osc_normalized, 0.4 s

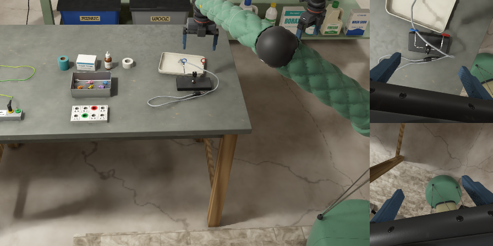R 641 32 221, 0 0 -100, 0 -100 0, 110. L 864 433 201, 2 0 -100, -62 -78 -1, 110. Camera -223 1458 1266, 52 -47 -71, -63 -78 6

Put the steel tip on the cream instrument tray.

[0.000, 0.001, 0.000, 0.000, 0.000, 0.000, -1.00, -0.010, 0.006, 0.004, 0.000, 0.000, 0.000, -1.00]
